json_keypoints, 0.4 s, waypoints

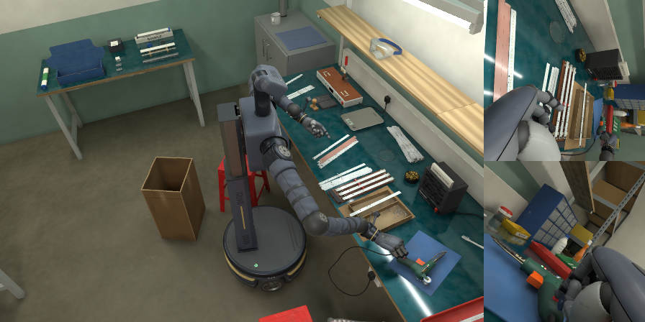R 544 -579 812, 46 -49 -74, 51 -54 67, 0, tips 21 44 80, 17 47 124, 6 44 74, -10 41 66, -22 38 59. L 367 110 958, 11 -99 8, -79 -3 62, 56, tips 15 2 124, 15 -95 126, 6 -44 74, -10 -40 66, -21 -39 59. Base. Camera -104 -1379 2293, 1 72 -70, 99 -11 -10
{"right": {"points": [488.4, -521.0, 901.2, 538.5, -574.1, 805.5, 548.7, -584.9, 818.9], "thumb": [21.4, 44.0, 80.4], "index": [17.3, 47.0, 124.3], "middle": [6.1, 43.6, 74.2], "ring": [-10.0, 40.6, 66.3], "little": [-22.3, 38.4, 59.3]}, "left": {"points": [353.9, 229.4, 948.8, 336.8, 109.2, 982.0, 396.6, 111.8, 935.0], "thumb": [14.8, 1.6, 124.4], "index": [15.1, -95.4, 125.6], "middle": [6.4, -43.6, 74.1], "ring": [-10.1, -39.9, 66.1], "little": [-21.1, -39.3, 59.1]}, "base": [0.0, 0.0, 0.000]}

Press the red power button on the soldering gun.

{"right": {"points": [488.6, -521.0, 895.7, 538.6, -574.1, 799.9, 548.8, -584.9, 813.3], "thumb": [21.4, 44.3, 80.3], "index": [16.8, 48.3, 124.6], "middle": [6.1, 43.6, 74.1], "ring": [-10.0, 40.6, 66.2], "little": [-22.3, 38.4, 59.2]}, "left": {"points": [353.7, 229.3, 948.9, 336.5, 109.1, 982.2, 396.6, 111.7, 935.0], "thumb": [14.7, 1.6, 124.3], "index": [15.1, -95.6, 125.5], "middle": [6.4, -43.7, 74.2], "ring": [-10.2, -39.8, 66.1], "little": [-20.8, -39.3, 59.1]}}
